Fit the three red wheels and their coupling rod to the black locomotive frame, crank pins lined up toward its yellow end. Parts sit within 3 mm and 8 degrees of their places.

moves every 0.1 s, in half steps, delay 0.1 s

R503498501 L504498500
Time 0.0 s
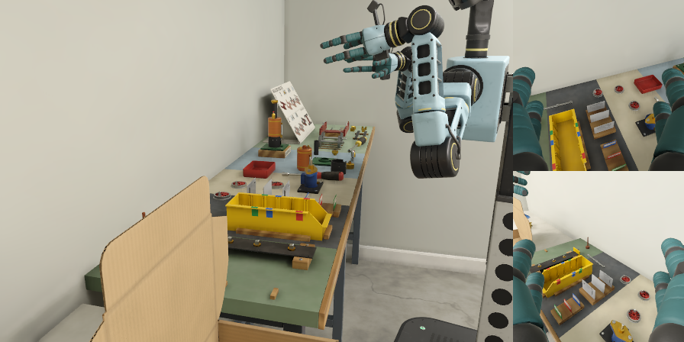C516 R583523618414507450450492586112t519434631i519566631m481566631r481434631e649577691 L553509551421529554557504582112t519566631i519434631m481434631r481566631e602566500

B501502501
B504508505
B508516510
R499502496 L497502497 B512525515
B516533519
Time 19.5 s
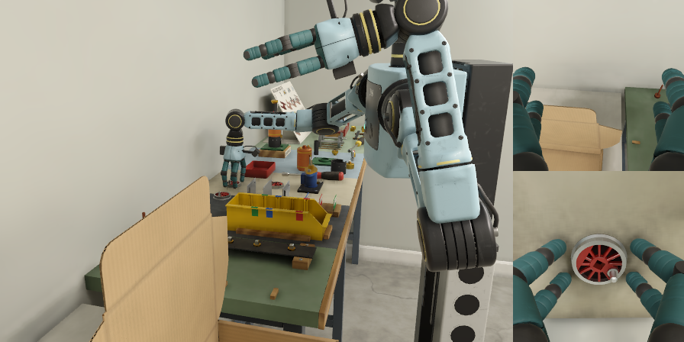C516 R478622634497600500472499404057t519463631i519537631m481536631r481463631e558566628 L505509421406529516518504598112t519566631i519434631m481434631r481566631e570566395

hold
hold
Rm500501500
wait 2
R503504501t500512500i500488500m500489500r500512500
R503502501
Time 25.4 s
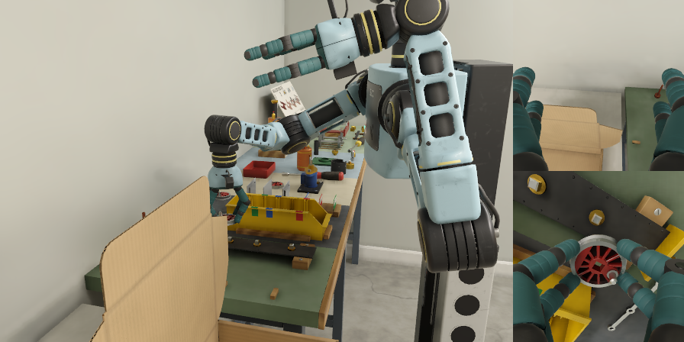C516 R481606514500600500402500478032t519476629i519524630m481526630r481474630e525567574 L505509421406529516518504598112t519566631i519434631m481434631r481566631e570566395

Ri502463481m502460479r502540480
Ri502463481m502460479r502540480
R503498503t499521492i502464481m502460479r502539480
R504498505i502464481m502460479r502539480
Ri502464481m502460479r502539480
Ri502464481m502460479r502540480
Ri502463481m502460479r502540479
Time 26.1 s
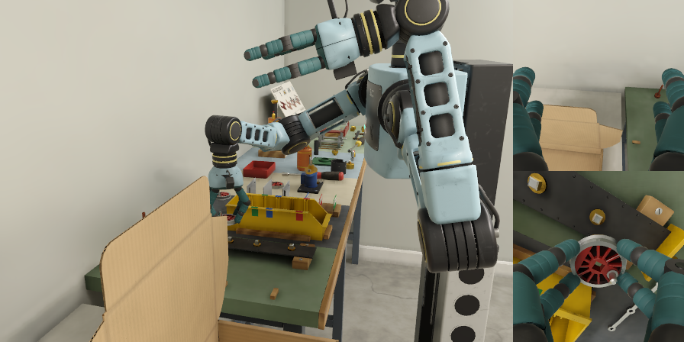C516 R481606514500600500402500478032t519476629i519524630m481526630r481474630e525568575 L505509421406529516518504598112t519566631i519434631m481434631r481566631e570566395

Ri502463481m502460479r502540479
Ri502463481m502460479r502540479
R504500494501500502500i502463481m502460479r502540479
R509504478503500501500i502463481m502460479r502540479
R512510464i502463481m502460479r502540479
R515514454503502503500i502463481m502460479r502540479
R514518458i502464481m502460479r502540479
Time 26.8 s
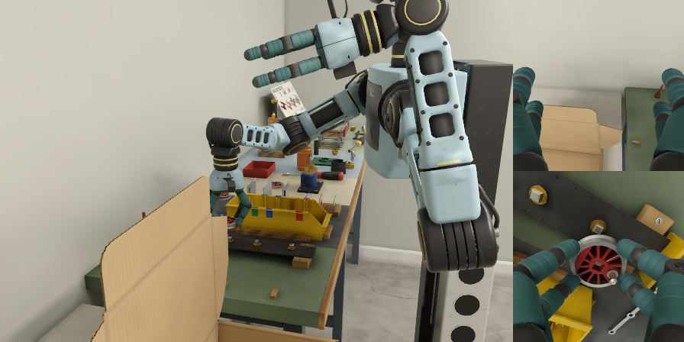C516 R482608509500600501402500478032t519476629i519524630m481526630r481474630e525568571 L505509421406529516518504598112t519566631i519434631m481434631r481566631e570566395

R510522471i502464481m502460479r502540479
R507522485i502463481m502460479r502540479
R504522494i502463481m502460479r502540479
R504520500i502463481m502460479r502540479
R503518501i502464481m502460478r502540479
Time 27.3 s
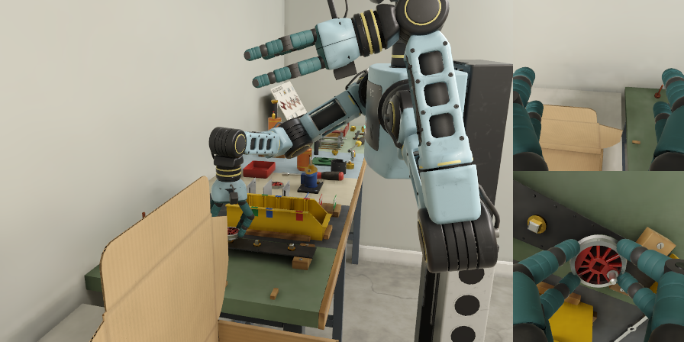C516 R483612505499600502402499479032t519476629i519524630m481526630r481474630e526569567 L505509421406529516518504598112t519566631i519434631m481434631r481566631e570566395

R503516501i502464481m502460478r502540479
R503516501i502463481m502460478r502540479
R503516503i502463481m502460478r502540479
Ri502463481m502460479r502540479
Ri502463481m502460479r502540479
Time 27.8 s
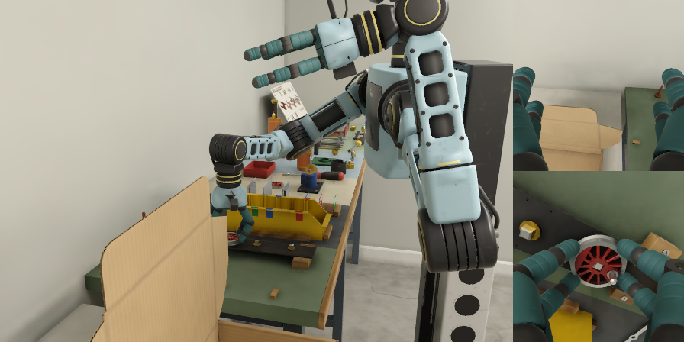C516 R483615505499600501402499479032t519476629i519524630m481526630r481474630e527570567 L505509421406529516518504598112t519566631i519434631m481434631r481566631e570566395

Ri502463481m502459479r502540479
Ri502463481m502459479r502540479
Ri502463481m502460479r502540479
R503504503t499516495i502471487m502468486r502532486
Rt500506499i501490497m501488497r501512497
Rt500499500i500501500m500501500r500499500
Rt500497500i500503500m500503500r500497500
R501502504t500495500i500504500m500504500r500495500
Rt500489500i500510500m500509500r500490500
Rt499488501i500512500m500509500r500489500
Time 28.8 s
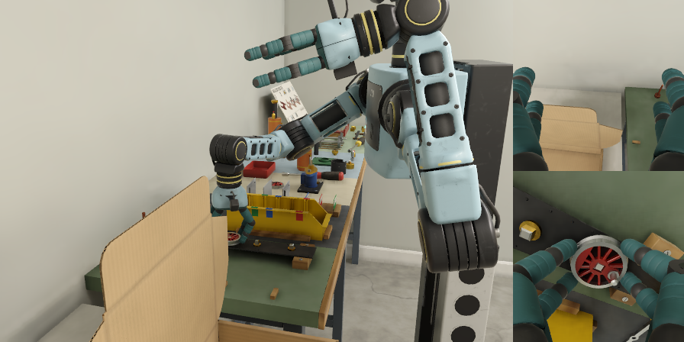C516 R483616505499600501402499479040t519473630i519528630m481530630r481470630e527570567 L505509421406529516518504598112t519566631i519434631m481434631r481566631e570566395

Rt499492502i500509501m500506501r500494501
Rt500498501i500503501m500502501r500499501
hold
Rt500501500m500499500r500501500
R503498501i500499500
R503494501
R501482504
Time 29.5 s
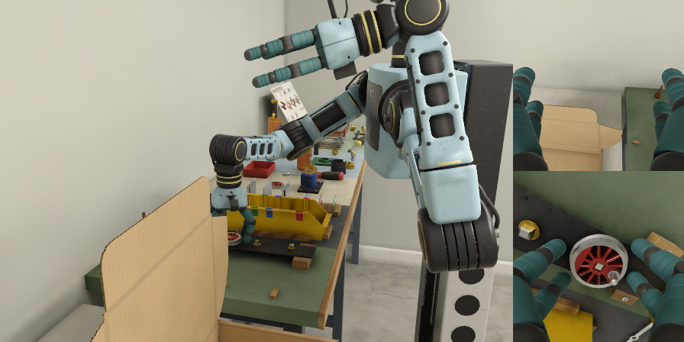C516 R483616505499600502402499479059t519463631i519538631m481537631r481463631e527570567 L505509421406529516518504598112t519566631i519434631m481434631r481566631e570566395

R500464504498500501500
R498434511490496508500
R496406518481490518500
R487384535477482524500
R481380552477474525500
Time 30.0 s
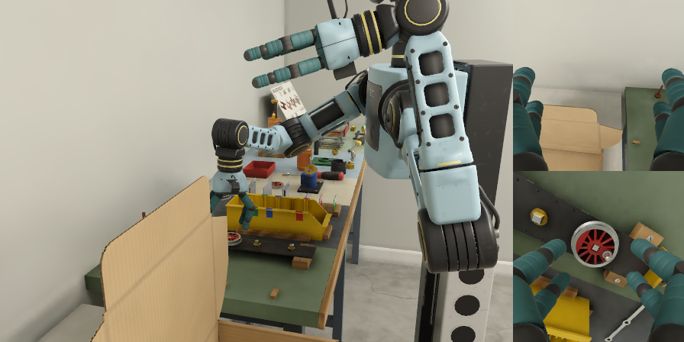C516 R482602507491599493404490475058t519463631i519537631m481537631r481463631e526569574 L505509421406529516518503598112t519566631i519434631m481434631r481566631e570566395

R470398580480470527500
R466424604485468529500e511486611
R466454626488468532500
R472476638491468533500
R483492645495470534500
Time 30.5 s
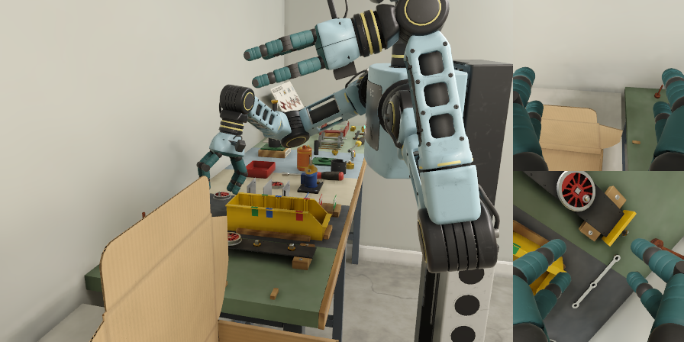C516 R475588524476595480414469459058t519463631i519537631m481537631r481463631e527567591 L505509421406529516518504598112t519566631i519434631m481434631r481566631e570566395

R493498648501472536500
R502500649506474538500
R509500646510474539500
R518500645517476539500
R524500645522478537500
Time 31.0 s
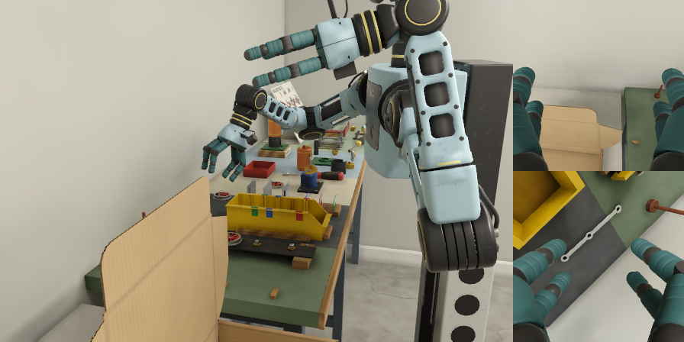C516 R474587553457586474434450444058t519463631i519537631m481537631r481463631e544568617 L505509421406529516518504598112t519566631i519434631m481434631r481566631e570566395

R531500642530480534500
R539500639536480529500
R546500636542482521500
R552500634545482513500
R560498631548482502500
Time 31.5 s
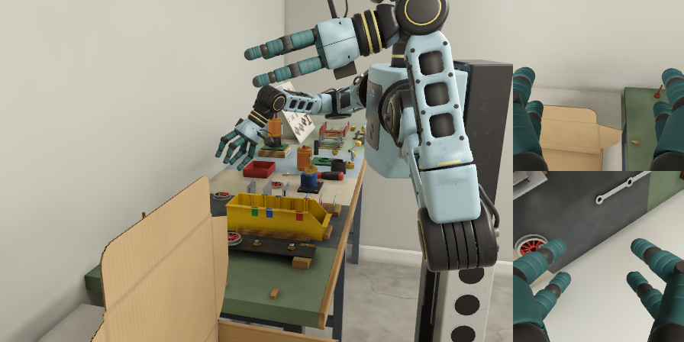C516 R481587582442580485454453425058t519463631i519537631m481537631r481463631e569556637 L505509421406529516518504598112t519566631i519434631m481434631r481566631e570566395

R565498628546480491500
R572498625542480482500
R579498620538478477500
R587504615534478472500e574380485
R594512608531476469500
